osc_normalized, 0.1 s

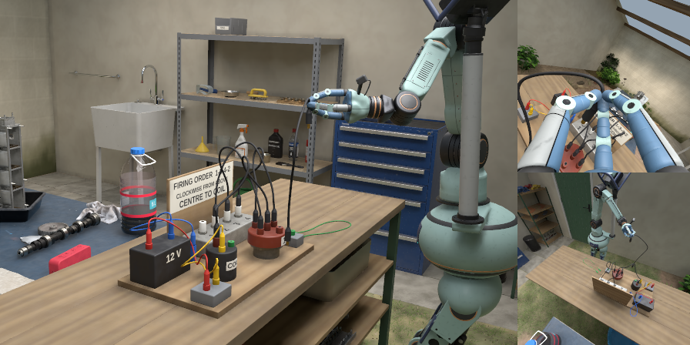R 312 495 1320, 84 55 2, 55 -84 4, 0, tips 0 -12 148, 6 2 149, -3 1 148. Base. Camera -285 1874 1491, 47 -85 -24, -87 -49 3

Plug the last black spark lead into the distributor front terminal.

[0.041, 0.129, -0.036, 0.001, -0.017, 0.070, 0.13, 0.000, 0.000, 0.000, 0.000, 0.000, 0.000, 0.000, 0.000, 0.000, 0.000, 0.000, 0.000]
